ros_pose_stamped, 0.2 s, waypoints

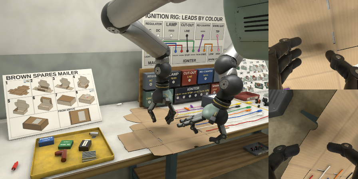R 319 -23 41, 25 21 -94, 72 61 33, 45, tips 0 -32 129, 23 100 131, 0 31 130, -23 100 131. L 506 59 59, 0 0 -100, 36 93 0, 44, tips 0 32 145, 23 -30 147, 0 -30 147, -23 -30 147. Base. Camera -200 496 416, 89 -38 -25, -39 -92 -1
right_pose: {position: {x: 0.3192, y: -0.0228, z: 0.0409}, orientation: {x: 0.416, y: 0.894, z: 0.151, w: 0.069}}
right_gripper: {position: 0.0454}
right_thumb: {thumb_x: 0.0000, thumb_y: -0.0324, thumb_z: 0.1291}
right_index: {index_x: 0.0230, index_y: 0.1005, index_z: 0.1311}
right_middle: {middle_x: 0.0000, middle_y: 0.0307, middle_z: 0.1304}
right_ring: {ring_x: -0.0230, ring_y: 0.1005, ring_z: 0.1311}
left_pose: {position: {x: 0.5059, y: 0.0585, z: 0.0592}, orientation: {x: 0.181, y: 0.983, z: -0.001, w: 0.002}}
left_gripper: {position: 0.0445}
left_thumb: {thumb_x: 0.0000, thumb_y: 0.0323, thumb_z: 0.1450}
left_index: {index_x: 0.0230, index_y: -0.0298, index_z: 0.1468}
left_middle: {middle_x: 0.0000, middle_y: -0.0298, middle_z: 0.1468}
left_ring: {ring_x: -0.0230, ring_y: -0.0298, ring_z: 0.1468}
base: {forward: 0.0000, left: 0.0000, turn_left: 0.000}

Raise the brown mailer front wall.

right_pose: {position: {x: 0.3173, y: -0.0037, z: 0.0186}, orientation: {x: 0.413, y: 0.885, z: 0.198, w: 0.090}}
right_gripper: {position: 0.0458}
right_thumb: {thumb_x: 0.0000, thumb_y: -0.0322, thumb_z: 0.1293}
right_index: {index_x: 0.0230, index_y: 0.1035, index_z: 0.1281}
right_middle: {middle_x: 0.0000, middle_y: 0.0307, middle_z: 0.1305}
right_ring: {ring_x: -0.0230, ring_y: 0.1035, ring_z: 0.1281}
left_pose: {position: {x: 0.5094, y: 0.0596, z: 0.0453}, orientation: {x: 0.116, y: 0.993, z: -0.001, w: 0.002}}
left_gripper: {position: 0.0442}
left_thumb: {thumb_x: 0.0000, thumb_y: 0.0324, thumb_z: 0.1452}
left_index: {index_x: 0.0230, index_y: -0.0298, index_z: 0.1469}
left_middle: {middle_x: 0.0000, middle_y: -0.0297, middle_z: 0.1469}
left_ring: {ring_x: -0.0230, ring_y: -0.0297, ring_z: 0.1469}
base: {forward: 0.0000, left: -0.0002, turn_left: 0.000}
